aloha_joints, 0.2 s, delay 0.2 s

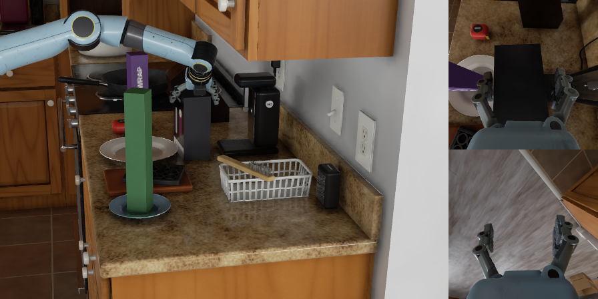R joints 28 0 85 0 -110 0, 515 -241 762, 0 0 -100, 0 100 0, 104. L joints -55 134 42 112 -84 -71, 390 793 1077, -48 51 -71, 72 69 1, 104. Torso joints 409. Camera 1584 -949 1676, -50 80 -34, 85 53 2
[-0.967, 2.332, 0.732, 1.957, -1.462, -1.238, 1.00, 0.489, 0.001, 1.480, 0.001, -1.916, 0.000, 1.00, 0.409]

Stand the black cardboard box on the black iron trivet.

[-0.970, 2.332, 0.731, 1.959, -1.461, -1.238, 0.65, 0.490, 0.000, 1.479, -0.001, -1.916, 0.000, 1.00, 0.409]
